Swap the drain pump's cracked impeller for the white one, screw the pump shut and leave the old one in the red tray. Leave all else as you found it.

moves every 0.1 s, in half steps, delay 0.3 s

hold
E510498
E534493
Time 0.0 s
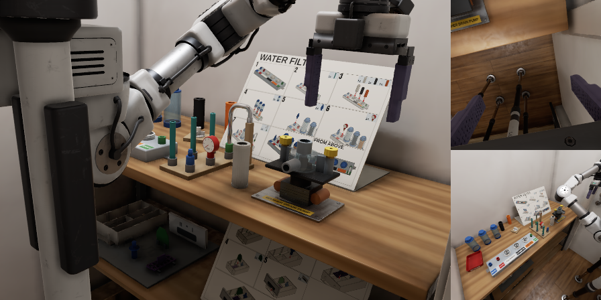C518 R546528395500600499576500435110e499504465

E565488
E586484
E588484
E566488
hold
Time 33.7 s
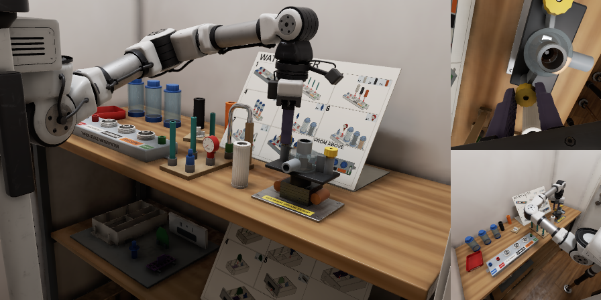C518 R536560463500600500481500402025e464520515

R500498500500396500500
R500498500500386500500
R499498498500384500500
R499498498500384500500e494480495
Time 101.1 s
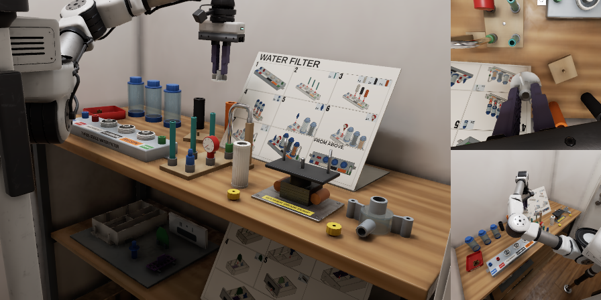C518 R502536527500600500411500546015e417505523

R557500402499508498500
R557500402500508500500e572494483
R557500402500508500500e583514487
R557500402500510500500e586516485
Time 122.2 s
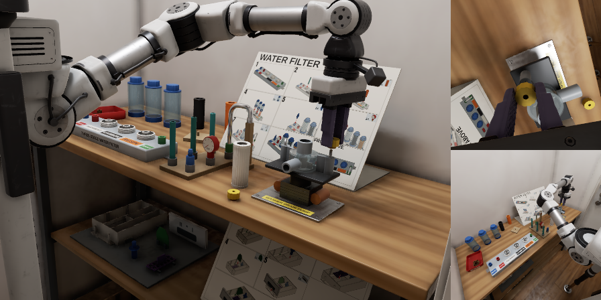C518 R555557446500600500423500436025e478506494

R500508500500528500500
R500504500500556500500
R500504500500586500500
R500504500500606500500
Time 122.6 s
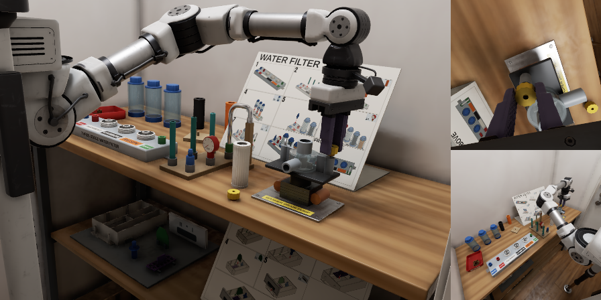C518 R555560446500600500422500438025e479507495

R500504500500616500500
R500504500500618500500e510534510
R500504500500618500500
R500504500500618500500
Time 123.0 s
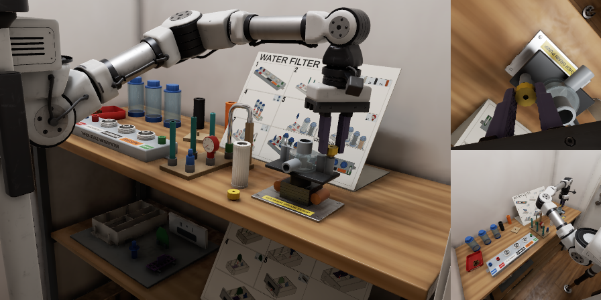C518 R555560446500600500401500484025e480510496

R499504498500618500500
R499504498500616500500
R500504500500618500500
R500504500500618500500
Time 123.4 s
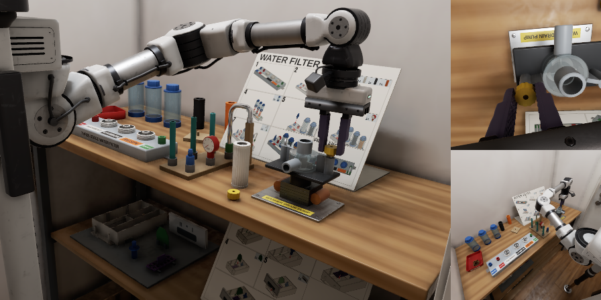C518 R555560446500600500428500569025e482517498

R500504500500618500500
R500504500500618500500
R500504500500618500500
R500504500500618500500e500500500
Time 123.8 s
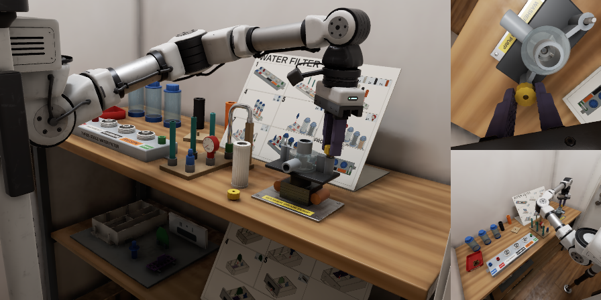C518 R556560446500600500501500600025e483520498

R498504501500618500500
R498504501500618500500
R498502501501618502500
R500504500501618502500e499496498
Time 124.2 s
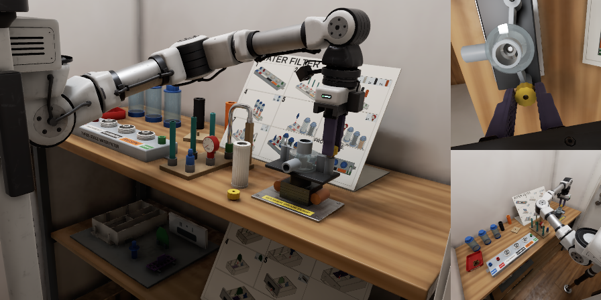C518 R555560446500600500574500568025e483521498

R500504500500618500500e496488501
R501502502500618500500
R501502502500618500500
R501502502500616500500e503510500
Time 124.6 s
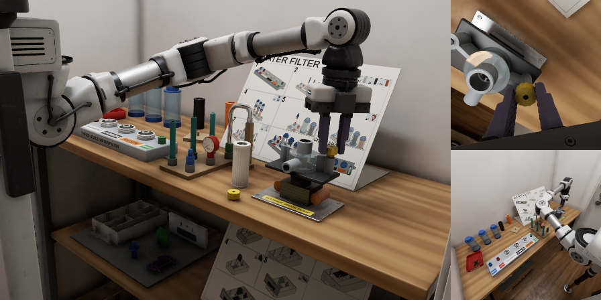C518 R555560446500600500600500492025e483521498

R501502502502616499500e497490500
R501502502502616499500
R501502502500608500500
R501502502500594500510
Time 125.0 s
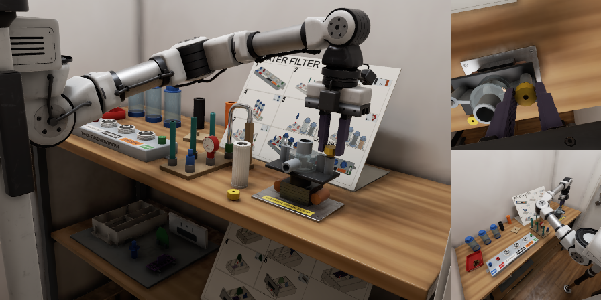C518 R555560446500600500563500422025e483522498

R500502500502560499509
R500502500502526499500
R500502500500506500500
hold
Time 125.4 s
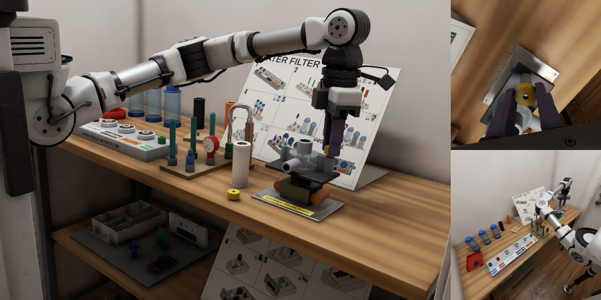C518 R555560446500600500497500400025e484523498

hold
hold
hold
R500500500500472500500
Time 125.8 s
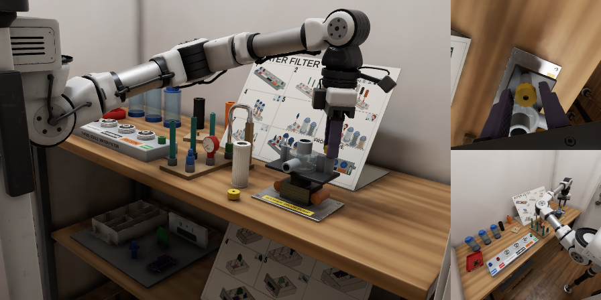C518 R555560446500600500491500400034e484524498

R502500499500442500500
R502500499500412500500
R500500500500394500500
R500500500500384500500
R500500500500382500500
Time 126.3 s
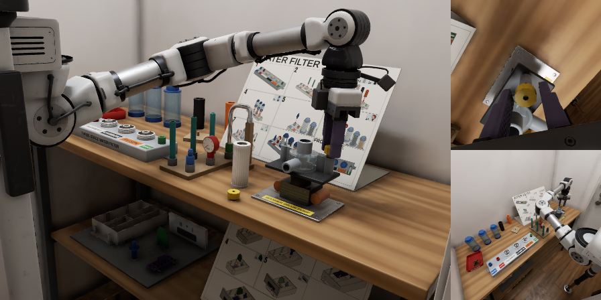C518 R556560446500600500527500404034e484522498

R500500500500380500500
R500500500500380500500
R500500500500382500500
R500500500500382500500
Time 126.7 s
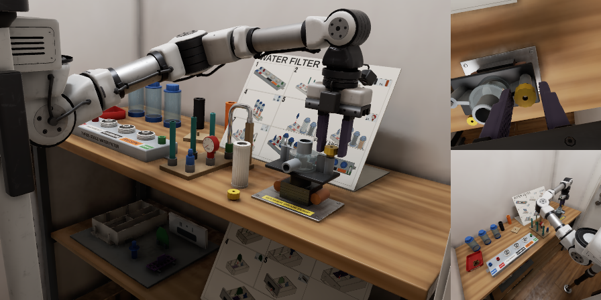C518 R555560446500600500589500454034e482518498

R500500500500382500500
R500498500499382498500
R500500500499382498500e493484498
R500500500500382500500e497496500
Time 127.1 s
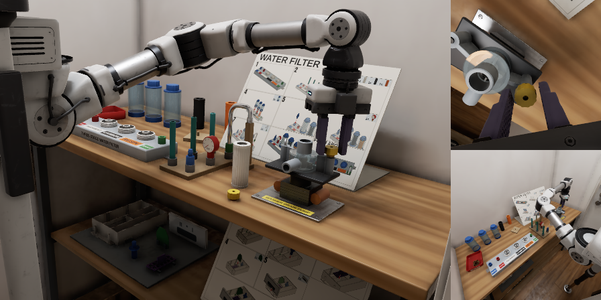C518 R555560446500600500594500535034e481514497

R500500500500380500500
R500498500500380500500e501504502
R498500501500382500500
R500502500500382500500e499494498
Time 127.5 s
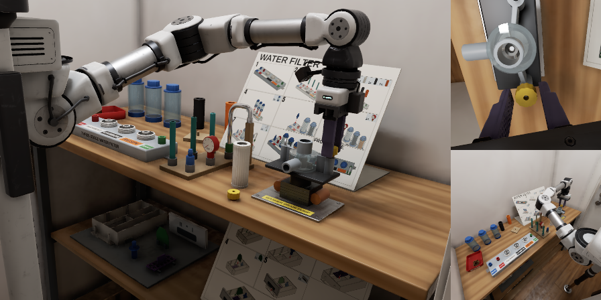C518 R556560446500600500537500593034e480511496

R501500502500382500500e500502500
R502498499500382500500
R500500500500382500500e499496498
R500498500500382500500e501504502
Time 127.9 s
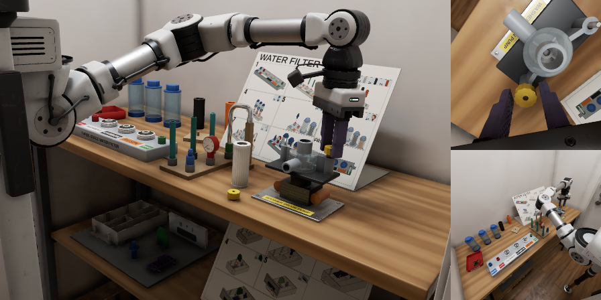C518 R555560446500600500456500590034e480511496

R499500498500380500500
R500502500500382500500e501504502
R500498500500390500500e502506503
R500500500500406500480
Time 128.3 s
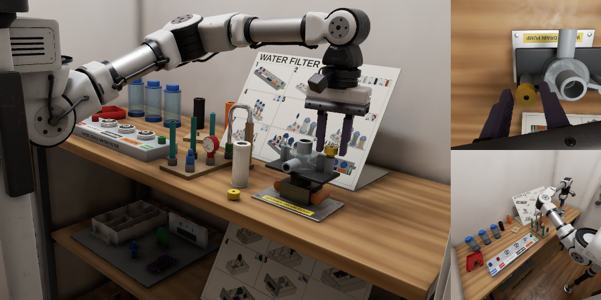C518 R555560446500600500404500527034e480511496

R501500502500440500500
R500500500500474500500
hold
hold
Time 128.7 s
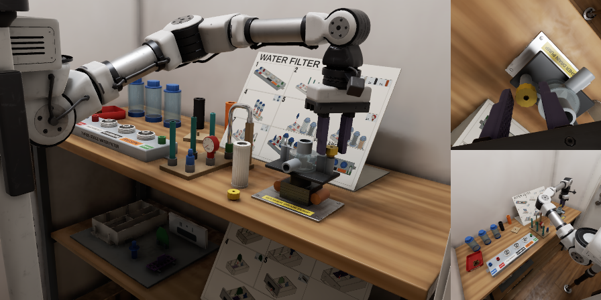C518 R556560446500600500407500464034e480511496

hold
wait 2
R500500500500528500500
R500500500500558500500
R500500500500588500500
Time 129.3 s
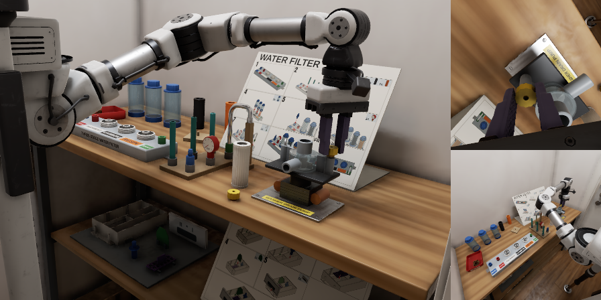C518 R555560446500600500408500462025e480511496

R500500500500606500500
R500500500500616500500
R500500500500618500500
R501500502500620500500e510528503
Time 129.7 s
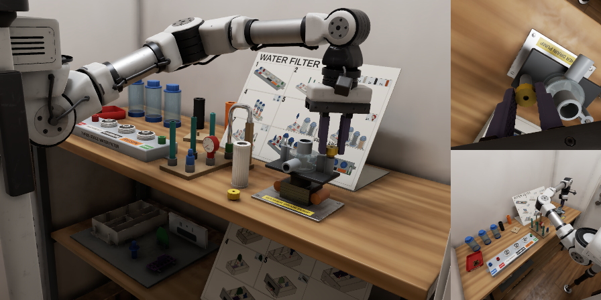C518 R555560446500600500401500516025e481514497

R501500502500620500500
R501500502500618500500
R503500500502618499500
R502500499500618500500
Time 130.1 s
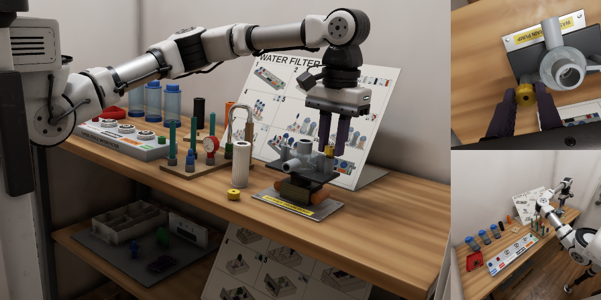C518 R555560446500600500446500584025e482519498

R502500499500618500500
R502500499502618499500e499494498
R502500499500620500500
R502500499500620500500
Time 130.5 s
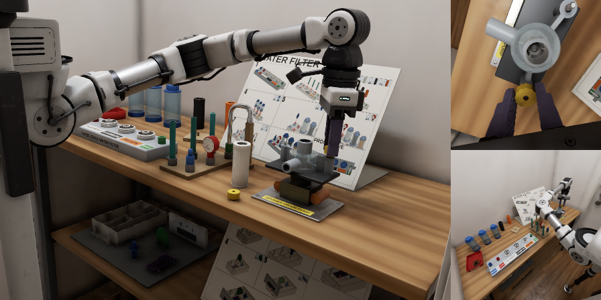C518 R555560446500600500515500599025e483522498

R502500499500620500500
R502500499500618500500e497490500
R502500499500618500500
R502500499500618500500
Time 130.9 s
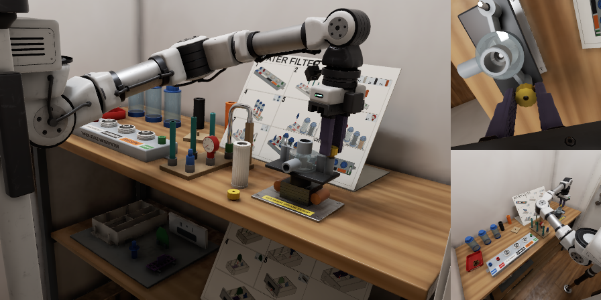C518 R555560446500600500589500546025e484523498

R502500499500620500500
R500500497500620500500e494486499
R500500497500618500500
R499500498500618500500
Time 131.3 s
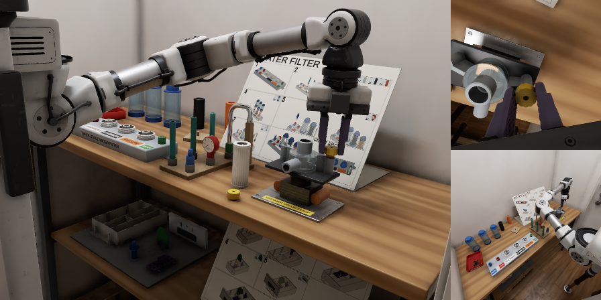C518 R555560446500600500594500465025e484523498

R499500498500618500500
R499500498500610500500e500502500
R499500498500596500510e494484499
R500500500500560500509
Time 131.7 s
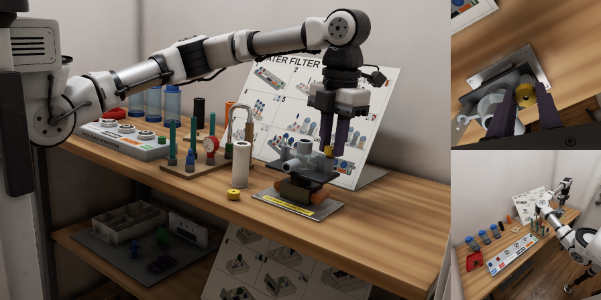C518 R556560446500600500537500407025e484523498

R500500500500526500500
hold
hold
hold
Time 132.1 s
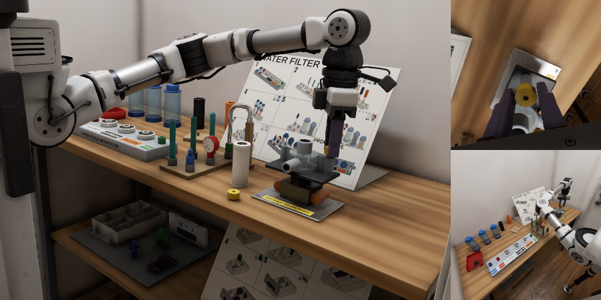C518 R556560446500600500492500400035e483521498

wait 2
R500500500500472500500
R500500500500442500500
R500500500500412500500
R500500500500394500500
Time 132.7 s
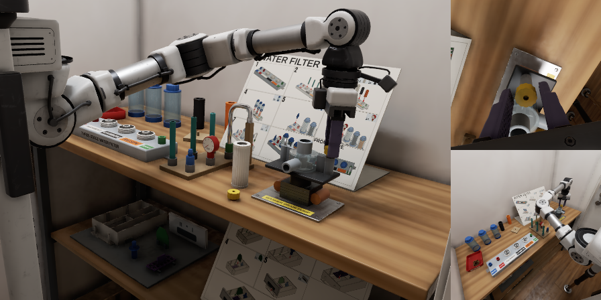C518 R556560446500600500498500400034e483521498

R500500500500384500500
R500500500500382500500
R499500498500382500500
R500500500500380500500
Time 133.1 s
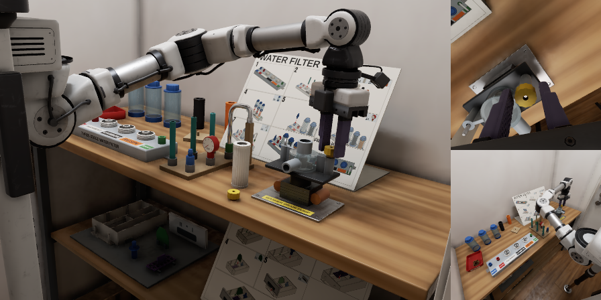C518 R556560446500600500563500422034e482517497

R500500500499380498500
R500500500499382498500
R500500500500382500500e497494500
R500500500500382500500
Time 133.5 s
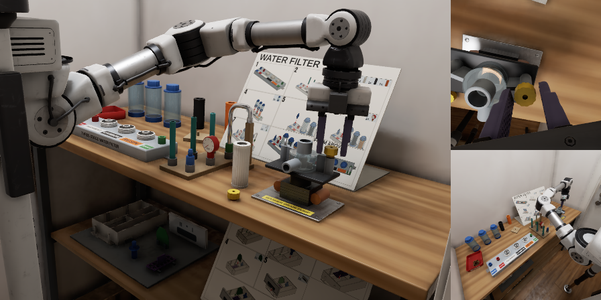C518 R556560446500600500599500484034e481514497

R500500500500382500500e501504502
R498498501500382500500e500504503
R500500500500382500500
R500500500500380500500e497496500
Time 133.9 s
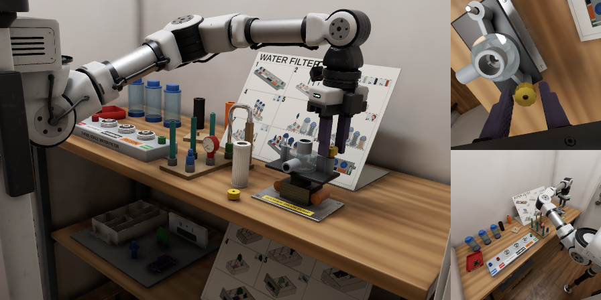C518 R555560446500600500571500570034e480511496

R500500500500380500500e501504502
R500500500500382500500
R500500500500382500500e501504502
R500500500502382499500
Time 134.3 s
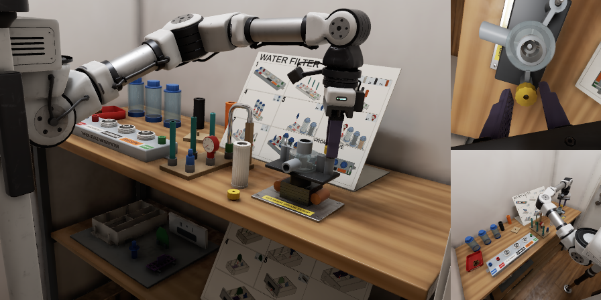C518 R555560446500600500506500600034e480511496

R500502500500382500500e498500501
R500500500500382500500e501506502
R500500500500382500500
R500500500500382500500e499494498
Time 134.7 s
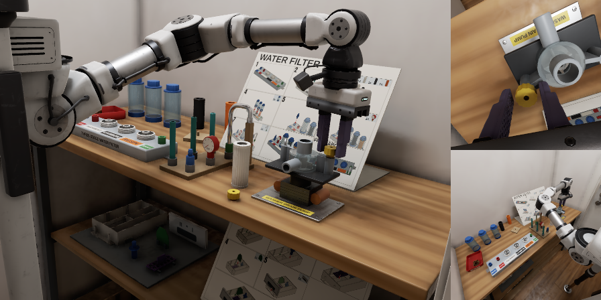C518 R555560446500600500430500572034e480512496

R500498500500390500500e501504502
R500500500500404500480
R501502502500440500500
R500500500500474500500
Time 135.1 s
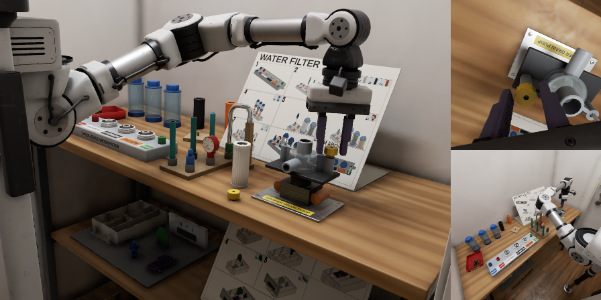C518 R555560446500600500401500488034e480511497

hold
hold
hold
hold
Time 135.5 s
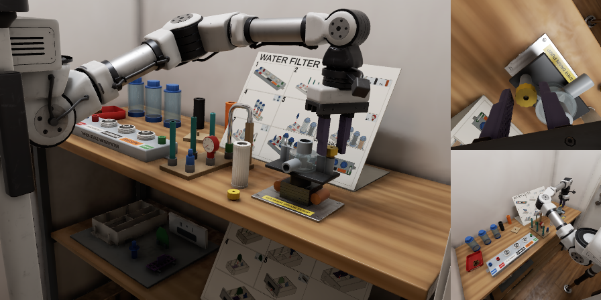C518 R555560446500600500408500462026e480511496

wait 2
R500500500500528500500
R500500500500558500500
R500500500500588500500
R500500500500606500500e509528506
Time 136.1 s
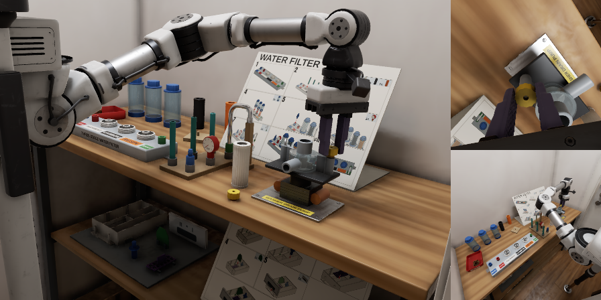C518 R555560446500600500405500468025e480511496

R500500500500616500500
R500500500500620500500
R500500500500620500500
R500500500500618500500
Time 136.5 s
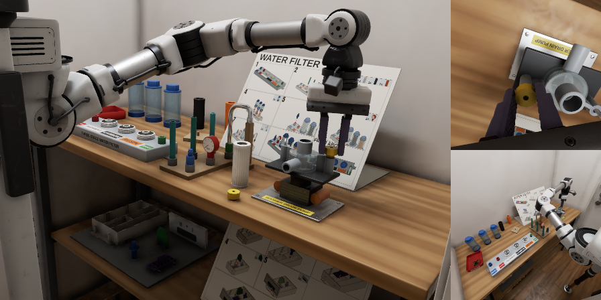C518 R555560446500600500407500536025e482516497

R500500500500618500500
R500500500500618500500
R502500499500618500500
R502500499500620500500
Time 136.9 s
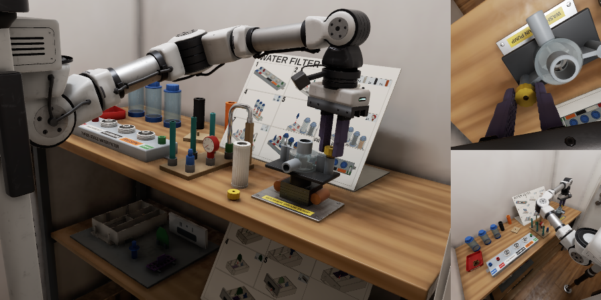C518 R555560446500600500464500593025e483520498

R502500499500620500500e499494498
R502500499500618500500
R502500499500618500500
R502500499500618500500
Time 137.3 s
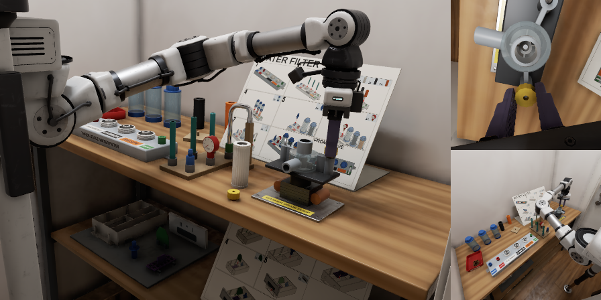C518 R555560446500600500546500589025e483522498

R502500499500620500500e497492500
R502500499500620500500
R502500499500618500500
R502500499500618500500
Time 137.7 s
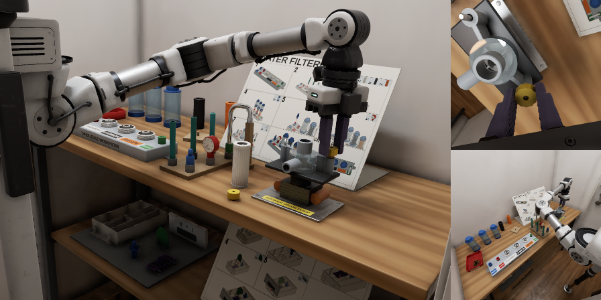C518 R555561446500600500596500526025e483522498

R502500499500618500500e497492500
R500500500500620500500e494484499
R500500500500620500500
R500500500500618500500
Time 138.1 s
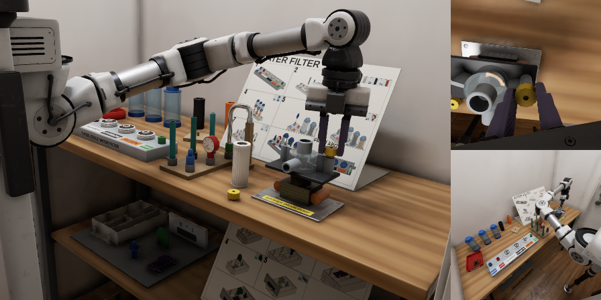C518 R555561446500600500584500446025e484523498

R500500500500608500500
R500500500500594500510e497490500
R500500500500560500500
R500500500500526500500
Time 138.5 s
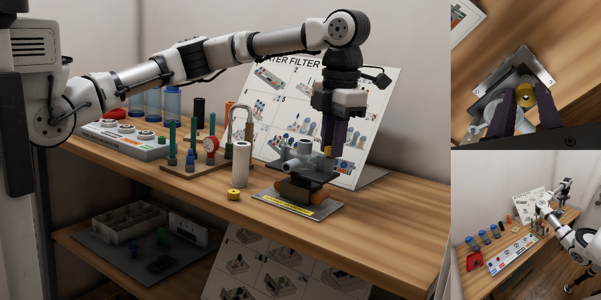C518 R555561446500600500527500404025e484523498

hold
hold
hold
hold
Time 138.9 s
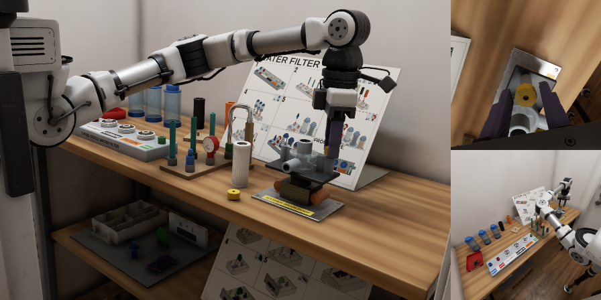C518 R555561446500600500492500400035e483522498

hold
R500500500500474500500
R500500500500442500500
R500500500500412500500
R500500500500394500500e492472496
R499500498500384500500
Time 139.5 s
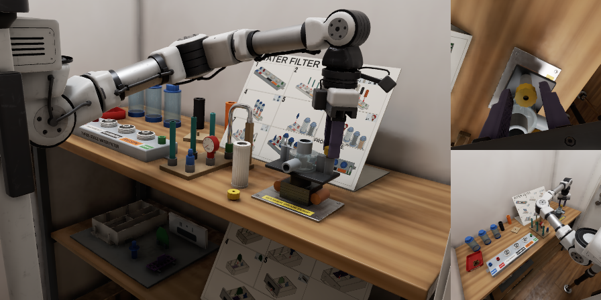C518 R555561446500600500510500401035e483521498

R500498500500380500500
R500500500500380500500
R500500500500382500500
R500500500500382500500
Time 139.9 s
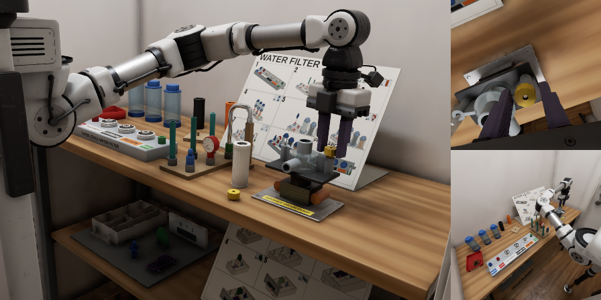C518 R555561446500600500577500437035e481515497

R500500500499382498500e493482498
R501500502500382500500e500504503
R500500500500382500500
R500500500500382500500e501504502
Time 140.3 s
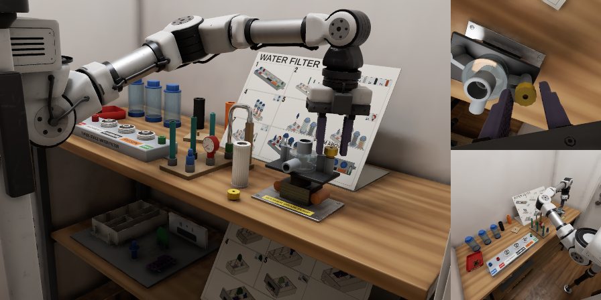C518 R555561446500600500600500505035e480512496

R500500500500382500500e498500501
R500500500500380500500
R500500500500380500500e500500500
R499498498502382499500e501506502
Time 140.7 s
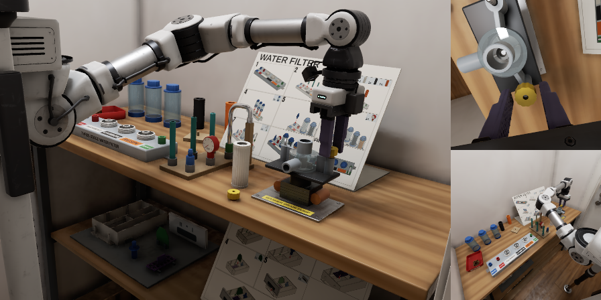C518 R555561446500600500556500583035e480512497

R500502500500382500500
R500500500500382500500e500500500
R500498500500382500500e500504503
R500500500500382500500
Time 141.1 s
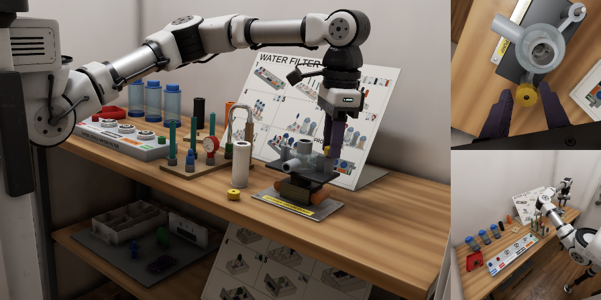C518 R555561446500600500475500597035e480511496

R501500502500380500500e501504502
R500500500500380500500
R500502500500382500500e497498500
R500500500502392499500e501506502
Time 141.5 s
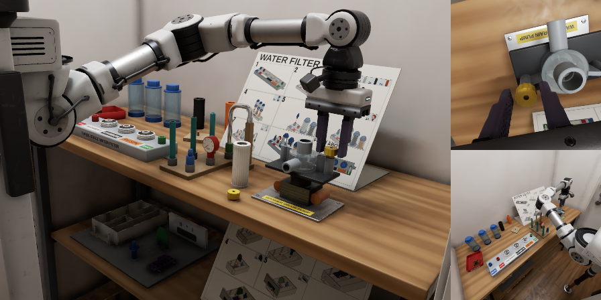C518 R556560446500600500417500556035e480511496

R499500498500406500479
R500500500500440500500
R501500502500474500500
R500500500500494500500
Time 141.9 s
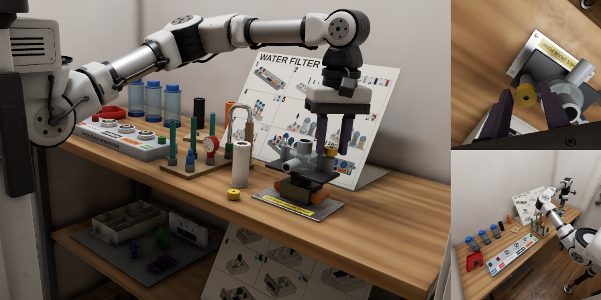C518 R555561446500600500404500473035e480512497

R500500500
hold
hold
hold
